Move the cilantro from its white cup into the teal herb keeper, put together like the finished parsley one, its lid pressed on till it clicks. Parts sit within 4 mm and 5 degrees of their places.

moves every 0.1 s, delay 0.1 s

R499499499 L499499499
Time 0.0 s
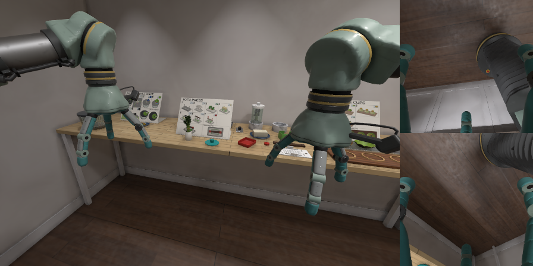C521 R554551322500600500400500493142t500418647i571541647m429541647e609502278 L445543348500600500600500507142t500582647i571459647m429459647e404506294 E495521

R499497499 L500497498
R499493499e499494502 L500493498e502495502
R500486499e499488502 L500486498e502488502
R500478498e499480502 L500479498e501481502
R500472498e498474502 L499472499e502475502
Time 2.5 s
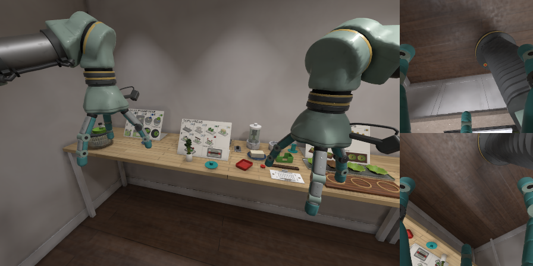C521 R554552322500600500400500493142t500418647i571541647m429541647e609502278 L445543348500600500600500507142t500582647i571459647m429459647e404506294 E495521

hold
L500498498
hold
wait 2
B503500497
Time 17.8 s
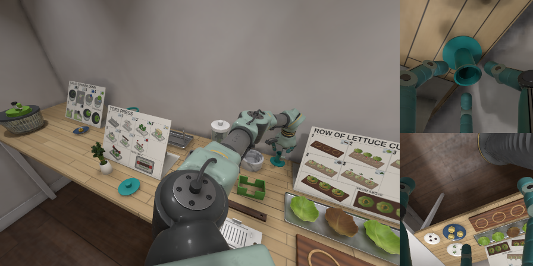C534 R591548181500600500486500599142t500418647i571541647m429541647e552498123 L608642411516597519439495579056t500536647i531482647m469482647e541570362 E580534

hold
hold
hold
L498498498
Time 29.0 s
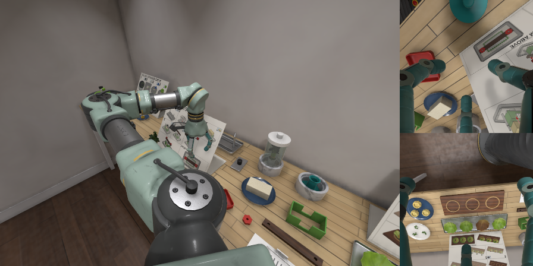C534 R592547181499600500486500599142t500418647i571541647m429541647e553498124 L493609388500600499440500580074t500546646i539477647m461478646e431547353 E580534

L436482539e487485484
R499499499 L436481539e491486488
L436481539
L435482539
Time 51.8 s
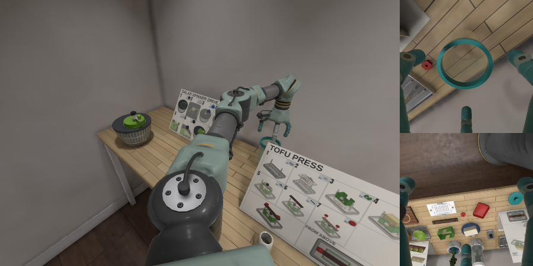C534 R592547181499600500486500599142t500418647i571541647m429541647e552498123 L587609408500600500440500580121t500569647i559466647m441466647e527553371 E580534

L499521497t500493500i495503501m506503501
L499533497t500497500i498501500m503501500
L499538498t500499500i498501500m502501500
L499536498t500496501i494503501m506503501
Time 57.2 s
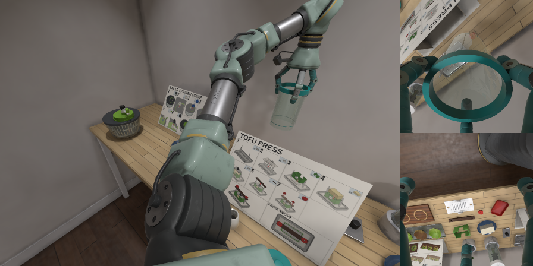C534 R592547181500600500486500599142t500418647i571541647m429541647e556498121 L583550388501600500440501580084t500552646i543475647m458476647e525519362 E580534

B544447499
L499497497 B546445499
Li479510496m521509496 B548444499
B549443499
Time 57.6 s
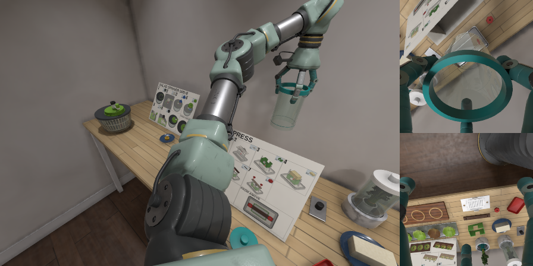C534 R592547181499600500486500599142t500418647i571541647m429541647e555498120 L582550388501600500440501580084t500552646i543475647m458476647e525519362 E580534

B549442499
B549442499
B549442499
B549443499
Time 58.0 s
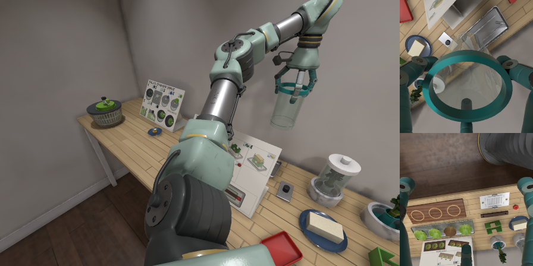C534 R592547181499600500486500599142t500418647i571541647m429541647e555498121 L582550389501600500440501580084t500552646i543475647m458476647e524519362 E580534

B548444499
B546445499
B544447499
B543450499
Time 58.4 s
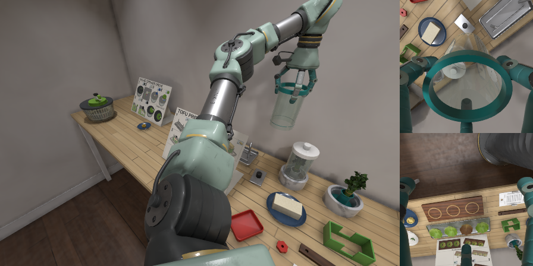C534 R591547181499600500486500599142t500418647i571541647m429541647e554498121 L582550389501600500440500580084t500552646i543475647m458476647e523519363 E580534

B540453499
B537456499
B534460499
B531464499
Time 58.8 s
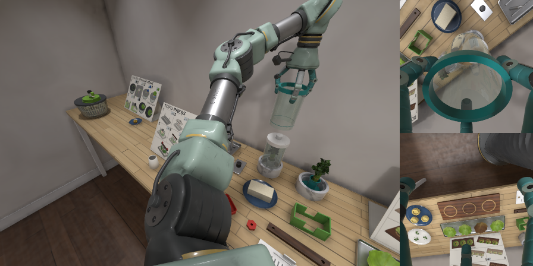C533 R591547181499600500486500599142t500418647i571541647m429541647e553498122 L582550389501600500440500580084t500552646i543475647m458476647e522519364 E580534

B527468500
B524472500
B520477500
B515482499
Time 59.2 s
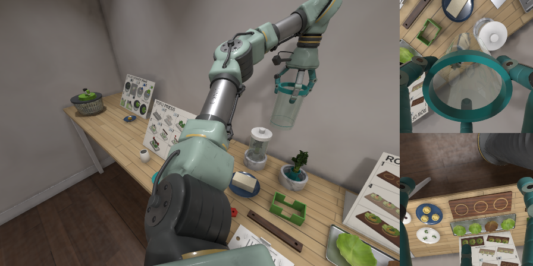C533 R591547181499600500486500599142t500418647i571541647m429541647e553498123 L582550389501600500440500580084t500552646i543475647m458476647e521519365 E580534

B510487499
B506492500
hold
hold
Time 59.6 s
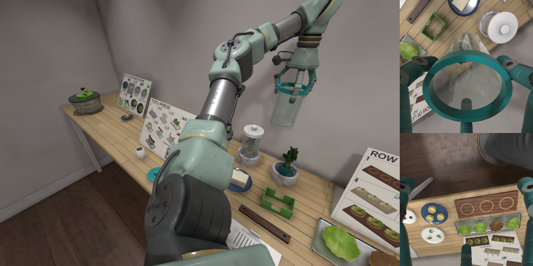C533 R591547181499600500486500599142t500418647i571541647m429541647e551498124 L582550389501600500440500580084t500552646i543475647m458476647e520519366 E580534

hold
Lt500490500i478509496
hold
hold
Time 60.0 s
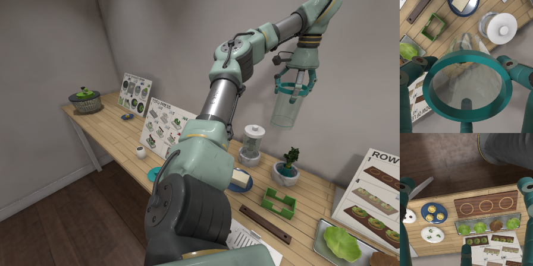C534 R592547181500600500486500599142t500418647i571541647m429541647e553498123 L582550389501600500440501580084t500552646i543475647m458476647e522519364 E580534

hold
hold
hold
hold
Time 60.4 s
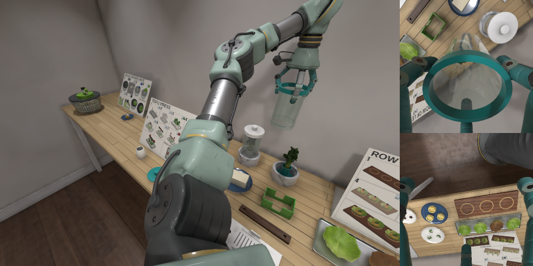C534 R592547181499600500486500599142t500418647i571541647m429541647e552498123 L582550389501600500440500580084t500552647i543475647m458476647e521519365 E580534

hold
hold
hold
hold
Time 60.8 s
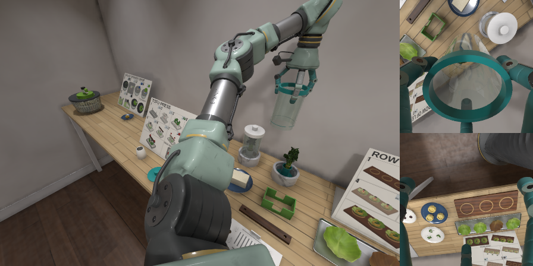C534 R592547181500600500486500599142t500418647i571541647m429541647e552498123 L582550389501600500440501580084t500552647i543475647m458476647e521519365 E580534

L505508497i479510496m522508496
L513519496
L525533495
L535542493
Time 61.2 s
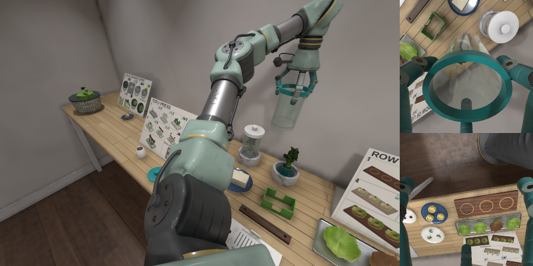C534 R592547181500600500486500599142t500418647i571541647m429541647e553498123 L585554388501600500440501580084t500552647i543475647m458476647e524522365 E580534

L541547492
L543547491500500500500
L537540492
L529531493
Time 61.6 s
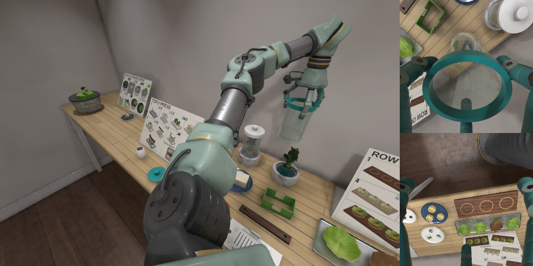C534 R592547181499600500486500599142t500418647i571541647m429541647e552498123 L597568386500600500440500580084t500552647i543475647m458476647e534530363 E580534

L517519495
L508509497
hold
hold
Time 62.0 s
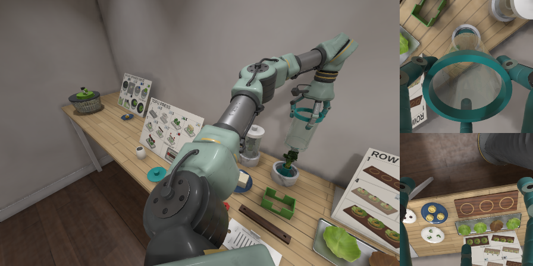C534 R591547181499600500486500599142t500418647i571541647m429541647e552498123 L603575385500600500440500580084t500552647i543475647m458476647e538532362 E580534

hold
hold
L500511497
L500525496
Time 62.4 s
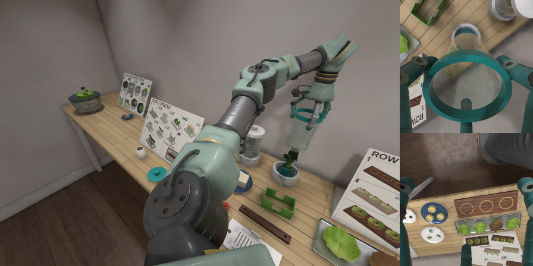C534 R592547181499600500486500599142t500418647i571541647m429541647e552498123 L603576385500600500440500580084t500552647i543475647m458476647e538533362 E580534

L500541496
L499550498
L499555498
L498557499
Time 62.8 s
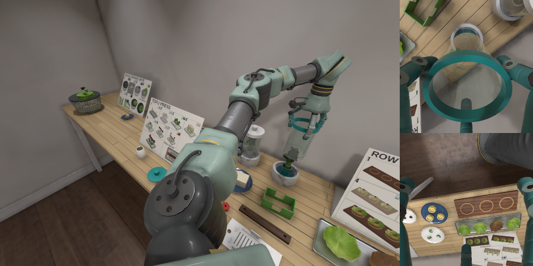C534 R592547181499600500486500599142t500418647i571541647m429541647e552498123 L604590385500600500440500580084t500552647i543475647m458476647e536541365 E580534

L498555498
L498551498
L499541498
L499531498
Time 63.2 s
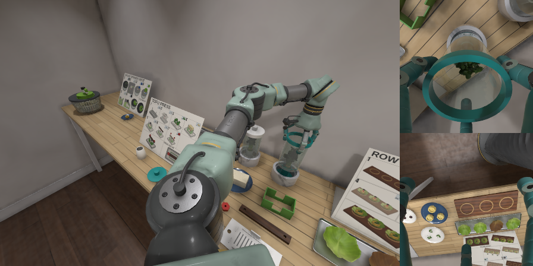C534 R592547181499600500486500599142t500418647i571541647m429541647e552498123 L604607384500600500440500580084t500552647i543475647m458476647e535550367 E580534

L499522499
L498517498
hold
hold
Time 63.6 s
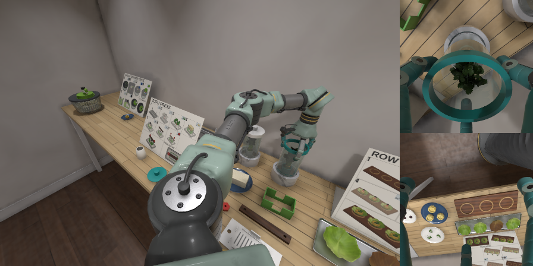C534 R591547181499600500486500599142t500418647i571541647m429541647e552498123 L604613384500600500440500580084t500552647i543475647m458476647e535553367 E580534

L499500499
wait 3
Lt500495500i489505499m511504499
Lt500499500i500500501m500500501
Lt500502500i501499500m499499500
Lt500503500i502499500m498499500
L499500498t500504500i503498500m497498500
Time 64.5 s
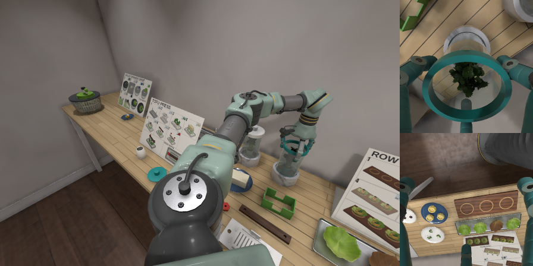C534 R592547181500600500486500599142t500418647i571541647m429541647e552498123 L604614384500600500440500580088t500554647i545474647m456475647e535554367 E580534

Lt500508500i507496500m492495500
Lt500513500i512493500m487492500
L498498499t500509500
hold
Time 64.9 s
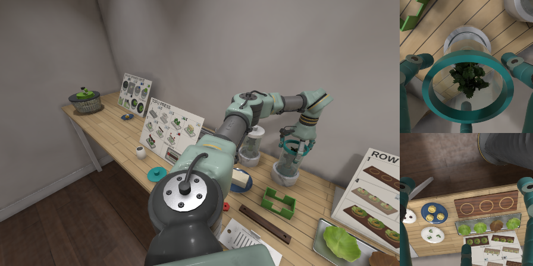C534 R592547181499600500486500599142t500418647i571541647m429541647e552498123 L604615384500600500440500580106t500563647i552470647m449470647e534554367 E580534

hold
hold
hold
L499492499
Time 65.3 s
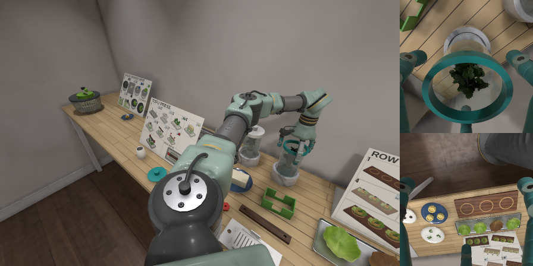C534 R592547181499600500486500599142t500418647i571541647m429541647e552498123 L604615384500600500440500580117t500567647i558466647m443466647e534554367 E580534

L499480499
L499468499
L499458498
L493455497
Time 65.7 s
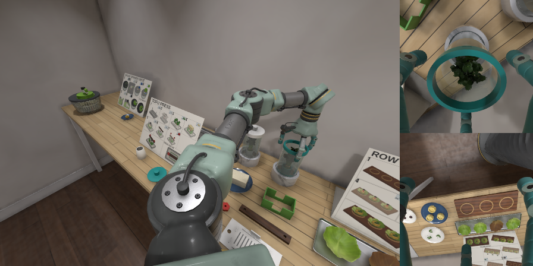C534 R592547181499600500486500599142t500418647i571541647m429541647e552498123 L604607384501600500440500580117t500567647i558466647m443466647e534551367 E580534

L484456494
L468463491
L450474487
L435485485
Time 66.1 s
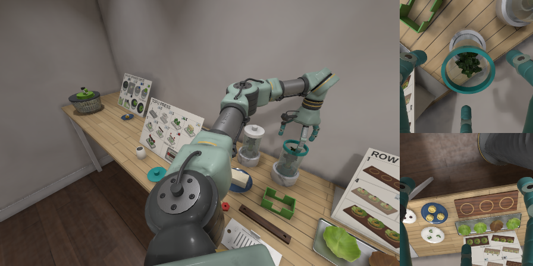C534 R591547181499600500486500599142t500418647i571541647m429541647e552498123 L596596383501600500440500580117t500567647i558466647m443466647e526546371 E580534

L426495483
L423502484
L422508485
L423512486
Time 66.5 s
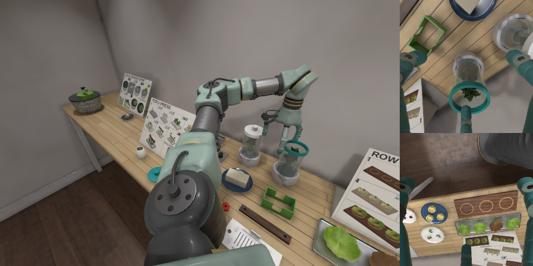C534 R592547181500600500486500599142t500418647i571541647m429541647e553498123 L574595379501600500440500580117t500567647i558466647m443466647e504549377 E580534

L424516487
L424518489500500501500
L424520491
L424522493e429523486
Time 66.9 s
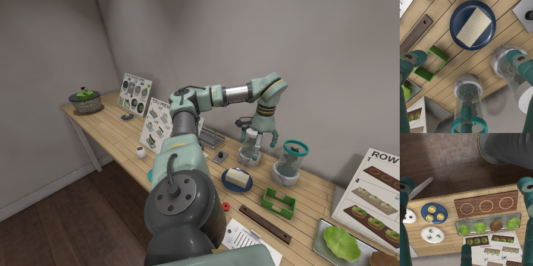C534 R592547181499600500486500599142t500418647i571541647m429541647e553498123 L551601376501600501440500580117t500567647i558466647m443466647e481556377 E580534

L425523495e428524481
L425525497
L426525498
L426526500
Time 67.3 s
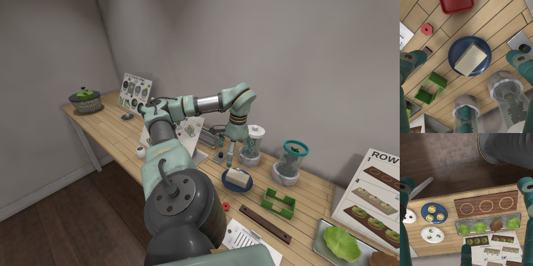C534 R592547181499600500486500599142t500418647i571541647m429541647e553498123 L528609376501600500440500580117t500567647i558466647m443466647e459563371 E580534

L426526502e435515462
L426525504e438514458
L426525506e442513455
L427525508
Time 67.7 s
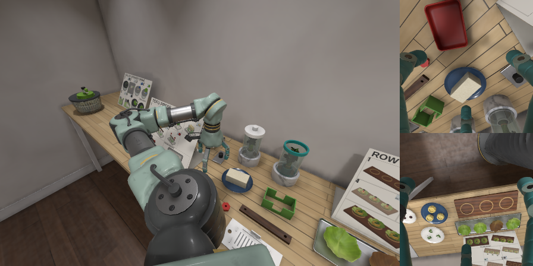C534 R592547181499600500486500599142t500418647i571541647m429541647e553498124 L508616378500600500440500580117t500567647i558466647m443466647e443566362 E580534

L427525509
L426525511
L426523512e463503456
L426522514e468504458
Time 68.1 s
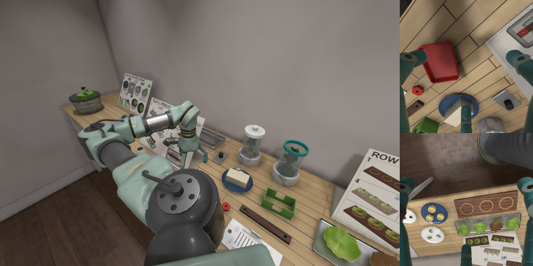C534 R592547181499600500486500599142t500418647i571541647m429541647e554498124 L484626383500600500440500580117t500567647i558466647m443466647e424569345 E580534

L426521515e474503463
L426521517e479501468
L427520518e484503473
L434519518e489501481
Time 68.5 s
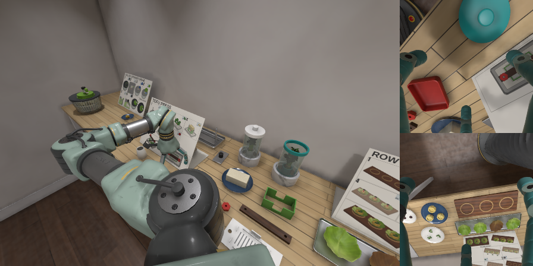C534 R593547181499600500486500599142t500418647i571541647m429541647e554498124 L461632389500600500440500580117t500567647i558466647m443466647e417569335 E580534

L446518515e493496489
L462514510e496496494
L478508506e498495498
hold
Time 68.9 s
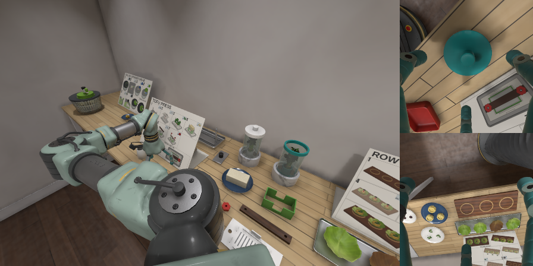C534 R593547181499600500486500599142t500418647i571541647m429541647e554498124 L448638393500600500440500580117t500567647i558466647m443466647e415569332 E580534

hold
L499499499
hold
hold
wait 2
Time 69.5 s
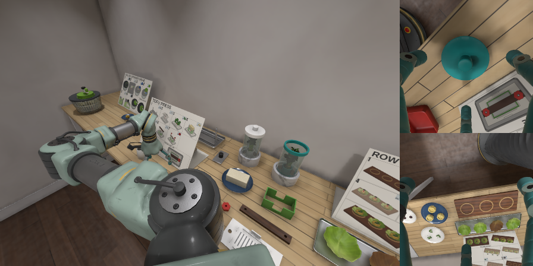C534 R593547181500600500486500599142t500418647i571541647m429541647e554498124 L447638393500600500440500580117t500567647i558466647m443466647e415568332 E580534

L500499499
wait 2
L500508500t500490500i494504500m506504500
L500517500t500486500i491505500m509506500
L500526500t500489500i491505500m509506500
L499530499t500495500i491505500m509506500e504510504
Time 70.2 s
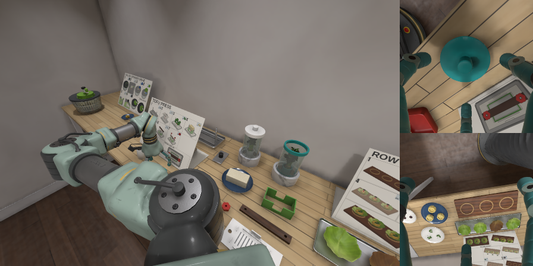C534 R593547181499600500486500599142t500418647i571541647m429541647e554498124 L447642394500600500440500580097t500555647i550471647m450471647e415571332 E580534

L500528499t500498500i491506500m510505500e504506505
L499523499t500497500i491506500m510505500e503502504
L499514499t500494500i490506500m510506500
Lt500492500i490506500m510506500
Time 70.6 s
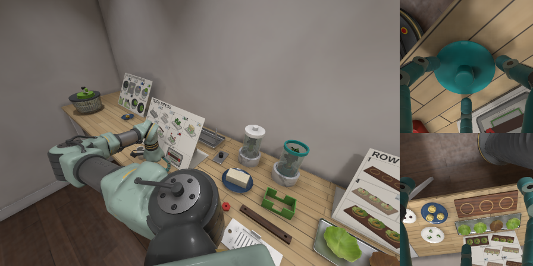C534 R593547181499600500486500599142t500418647i571541647m429541647e554498124 L447650393500600500440500580077t500551647i539478647m462478647e416573333 E580534

Lt500489500i489506500m511506500
Lt500488500i489506500m510506500
Lt500488500i495503500m505503500
Lt500489500i495503500m504502500
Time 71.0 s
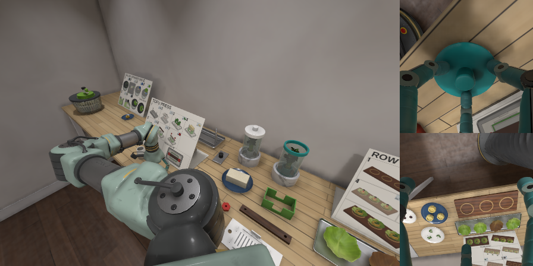C534 R593547181499600500486500599142t500418647i571541647m429541647e554498124 L447651393500600500440500580051t500536647i528484647m473484647e416573333 E580534

Lt500496499i492504498m507504498
Lt500491497i484509495m514508495
Lt500485495i478513490m522513490
L499498499t500478491i473515484m527516484e500496502
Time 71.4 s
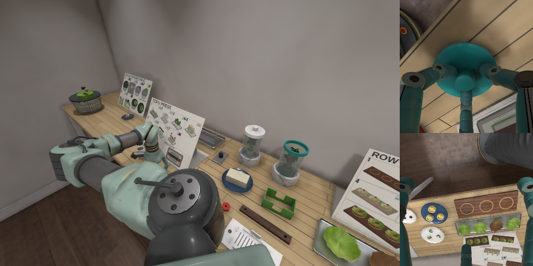C534 R593547181499600500486500599142t500418647i571541647m429541647e554498124 L447651393500600500440500580023t500525644i515492643m485492643e416573333 E580534

Lt500481491i478513485m523513485e500493503
hold
Li479512486m521512486
L500498499
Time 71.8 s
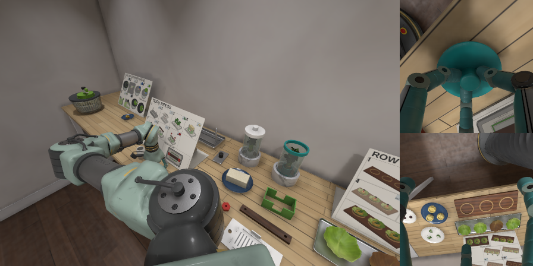C534 R593547181499600500486500599142t500418647i571541647m429541647e554498124 L447651393500600500440500580020t500524644i513493642m487492642e416571334 E580534

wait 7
Lm520513486
L499492499
L499481499e498485501
L501472498e497478501
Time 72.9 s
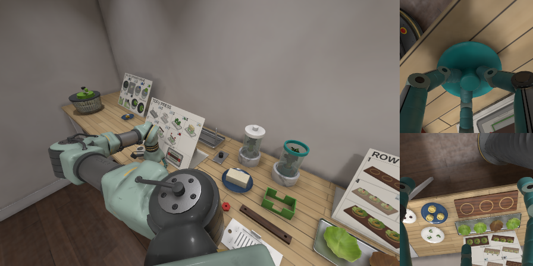C534 R593547181499600500486500599142t500418647i571541647m429541647e554498124 L447650393500600500440500580020t500524644i513493642m487493642e416570334 E580534

L506469496
L518471493
L534474488
L549476484
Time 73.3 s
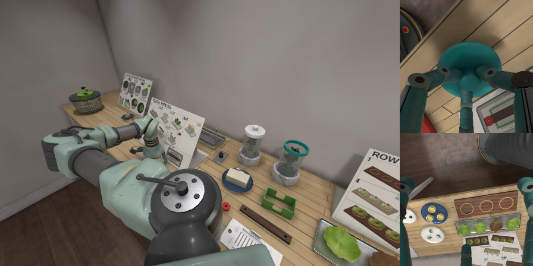C534 R593547181500600500486500599142t500418647i571541647m429541647e554498124 L450641392500600500440500580020t500524644i513493642m487493642e416563334 E580534

L560477481i480512487e510493517
L565477481e514495522
L568476481e518497527
L568474483e522496531
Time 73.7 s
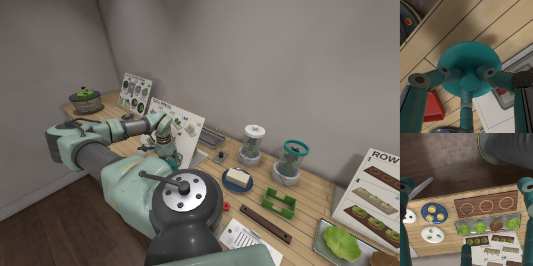C534 R593547181499600500486500599142t500418647i571541647m429541647e554498124 L468635387500600500440500580020t500524644i513493643m487493642e419560340 E580534

L568473484e527496535
L568472485e534497539
L568471486e539497541
L568471488
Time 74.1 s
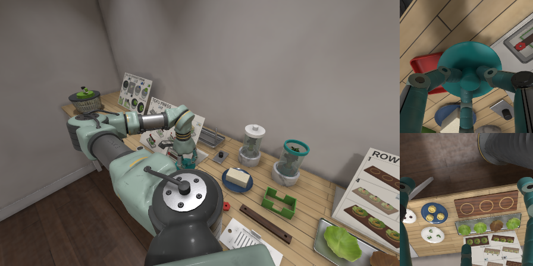C534 R592547181500600500486500599142t500418647i571541647m429541647e554498124 L489627382500600500440499580020t500524644i513493643m487493642e429559351 E580534

L569470489
L569469491
L568468492m520514487
L568468494e561495537
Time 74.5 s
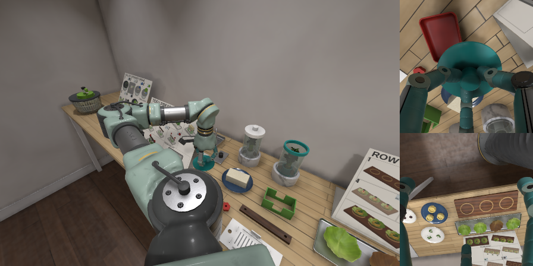C534 R592547181499600500486500599142t500418647i571541647m429541647e553498124 L510618378500600500440500580020t500524644i513493643m487493642e444557364 E580534

L568468495e565496535
L569468497e568497531
L569469498
L569469500
